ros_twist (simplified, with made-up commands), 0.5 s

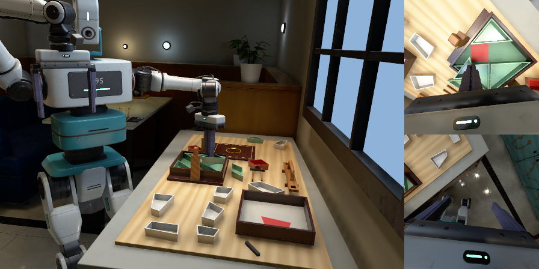R 401 -183 323, 0 0 -100, 0 -100 0, 128. L 435 325 96, 8 0 -100, -100 -1 -8, 2. Base. Camera 1326 -443 519, -75 61 -27, 62 78 4

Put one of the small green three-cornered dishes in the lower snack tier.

right_twist: {linear: {x: 0.000, y: 0.000, z: 0.000}, angular: {x: 0.00, y: 0.00, z: 0.00}}
right_gripper: {position: 0.128}
left_twist: {linear: {x: 0.012, y: -0.045, z: -0.026}, angular: {x: 0.00, y: 0.01, z: -0.12}}
left_gripper: {position: 0.000}
cmd_vel: {linear: {x: 0.000, y: 0.000}, angular: {z: 0.000}}
